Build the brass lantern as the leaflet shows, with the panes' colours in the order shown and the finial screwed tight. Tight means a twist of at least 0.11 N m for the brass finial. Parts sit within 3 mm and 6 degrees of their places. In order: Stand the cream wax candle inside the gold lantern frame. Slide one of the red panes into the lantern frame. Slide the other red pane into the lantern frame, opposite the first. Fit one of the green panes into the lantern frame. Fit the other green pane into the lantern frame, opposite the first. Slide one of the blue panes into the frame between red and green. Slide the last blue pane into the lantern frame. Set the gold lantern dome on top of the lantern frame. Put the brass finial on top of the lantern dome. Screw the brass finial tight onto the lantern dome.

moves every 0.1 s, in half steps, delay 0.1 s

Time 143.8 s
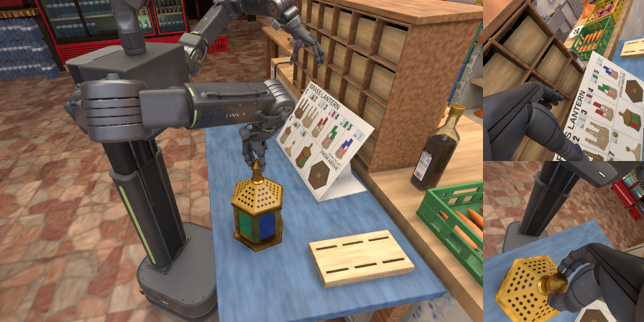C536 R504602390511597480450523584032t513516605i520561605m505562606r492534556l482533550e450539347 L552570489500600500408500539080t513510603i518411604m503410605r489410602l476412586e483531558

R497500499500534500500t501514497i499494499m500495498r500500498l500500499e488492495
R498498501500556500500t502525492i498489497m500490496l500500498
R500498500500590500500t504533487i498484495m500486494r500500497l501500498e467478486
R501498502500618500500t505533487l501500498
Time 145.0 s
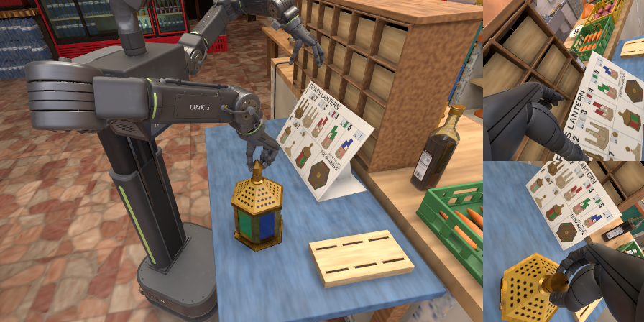C536 R505603389481597488580523555027t512519605i520558605m505558605r492533549l482533544e436531342 L551570489500600500408500539080t513510603i518411604m503410605r489410602l476412586e483531558

R496498502t503510498i499496499m500497499l500501500
Rt503515496i499493498m500495498r499501500l500501500
Rt504518495i499491498m500493497r499501499
R498498501500510500500t504520495i499490498m500492498l500501499e503506496
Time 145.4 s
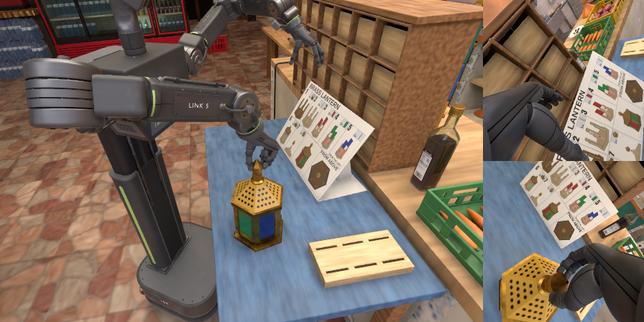C536 R505603389482598488581522554027t512519604i520559605m505558605r492535548l482534544e436531342 L552570489500600500408500539080t513510603i518411604m503410605r489410602l476412586e483531558

R498498501500528500500t504523493i499489497m500491497r500501499e501504497
R498498501500546500500e501506497
R497500499500558500500t503522493e502506499
R497498499500562500500t503520495i498491498m500493498
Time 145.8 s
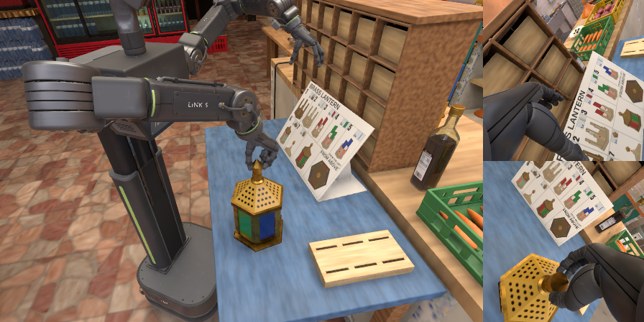C536 R505603389480598491589522540026t512519604i520558605m505558605r492536547l482535543e435531341 L551570489500600500408500539080t513510603i518411604m503410605r489410602l476412586e483531558

R497498499500562500500t504519495
R497498499500562500500t504517495i499492498m500494498
R497498499500562500500t503514496i499493498m500495498
R497500499498562501500t503512498i499494499m501496499
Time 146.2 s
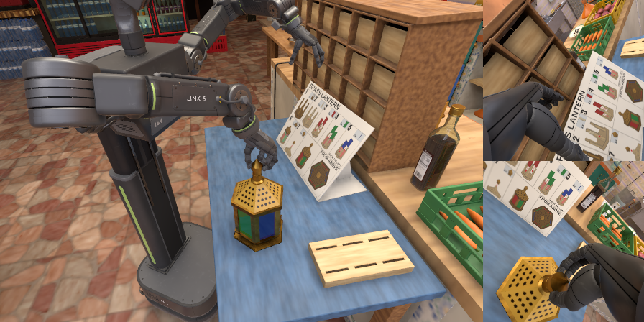C536 R505603389478598499597522508026t512520604i520559605m504558605r492536547l482535543e436529343 L552570489500600500408500539080t513510603i518411604m503410605r489410602l476412586e483531558

R497498499498562501500t503513497i499493499m501495499e520498512
R497498499498562501500t504518495i499491498m500492498
R497500499500562500500
R497500499500562500500t505516496m500492497
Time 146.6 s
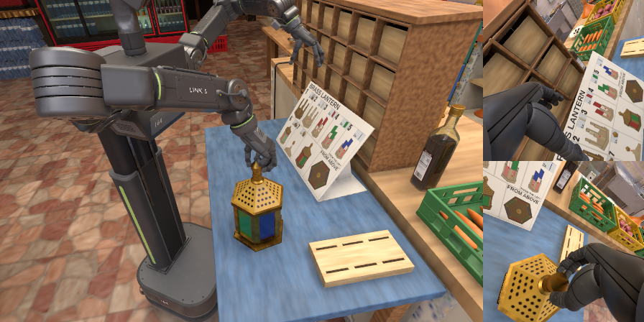C536 R505602389478597506594523474027t511520604i520559605m505559605r492536547l482535543e439528345 L552570489500600500408500539080t513510603i518411604m503410605r489410602l476412586e483531558

R497500499500564500500t505515496i498492498m500493497
R496498497500564500500t506514497m500493498
R496498497498564501500i499493499e526478531
R496498497498556501500t506516496i499492498m500491497e523472535
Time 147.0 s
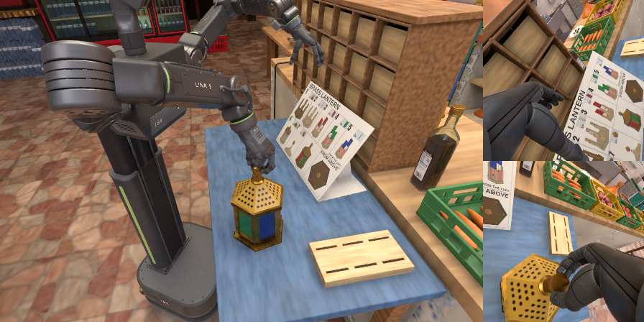C536 R505603389482597514579523444027t511520604i520558605m505560605r492536547l482535543e442526348 L552570489500600500408500539080t513510603i518411604m503410605r489410602l476412586e483531558

R495498498498542501500t507516496i499493498
R495498498500532500500t504514496i499494498m499492497
R494498497500524500500t504513497i499496499
R494500497500522500500t501512497i499495499m499490497
